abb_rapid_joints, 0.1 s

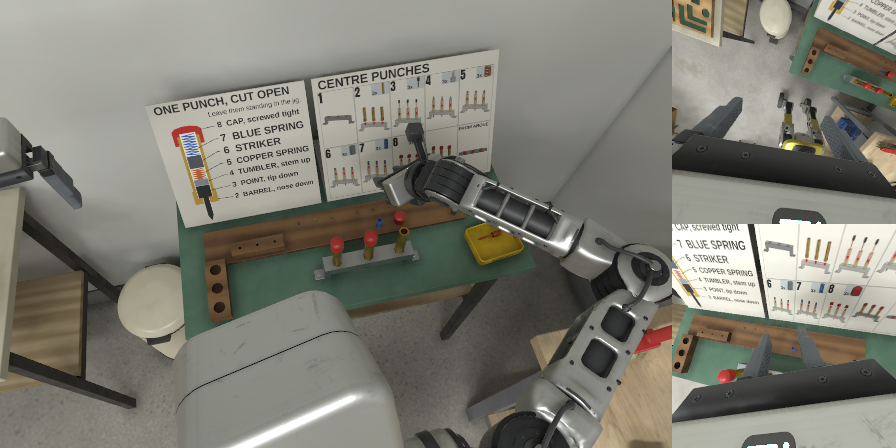R joints 85 63 -85 106 66 -56 -146, 560 -266 235, 64 16 -76, 25 -97 1, 36. L joints 145 23 -129 50 -45 113 -161, 472 254 540, 0 0 -100, 0 -100 0, 110. Torso joints 467. Base. Camera 102 -10 1024, 44 -14 -89, -31 -95 0
T_ROB_R: MoveAbsJ [85.1,63.0,-85.2,105.6,65.6,-55.9,-145.8], vmax, fine, tool0;
T_ROB_R: g_MoveTo 36.0;
T_ROB_L: MoveAbsJ [144.7,22.9,-129.2,49.7,-44.9,113.2,-161.3], vmax, fine, tool0;
T_ROB_L: g_MoveTo 110.0;
Set_torso [466.9];
Set_base [0.0,0.0,0.0];

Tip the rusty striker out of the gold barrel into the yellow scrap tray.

T_ROB_R: MoveAbsJ [81.3,70.3,-84.5,114.6,55.8,-46.9,-140.1], vmax, fine, tool0;
T_ROB_L: MoveAbsJ [144.7,22.9,-129.2,49.8,-44.9,113.2,-161.3], vmax, fine, tool0;
